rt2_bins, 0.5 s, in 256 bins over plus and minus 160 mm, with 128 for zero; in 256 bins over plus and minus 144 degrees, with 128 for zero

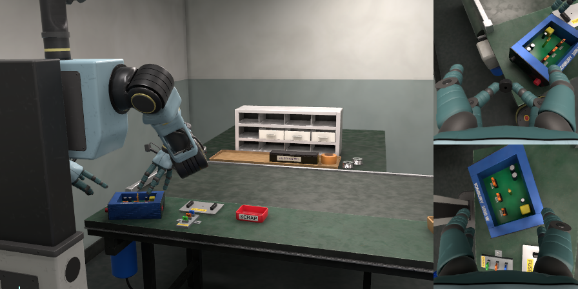R 477 -24 100, -18 40 -90, 98 1 -19, 112, tips 19 -66 131, 19 66 131, -19 66 131, -19 -66 131. L 420 194 101, 64 -30 -71, -43 -90 0, 112, tips 19 75 127, 19 -75 127, -19 -18 130, -19 18 130. Base. Camera -918 -730 591, 92 31 -22, 31 -95 -2

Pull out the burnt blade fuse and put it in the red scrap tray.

0 120 144 127 131 127 138 0 128 128 128 128 128 128 128 128 128 128 128 128 128 128 128 128 128 128 0 128 128 128 128 128 128 128 128 128 128 128 128 128 128 128
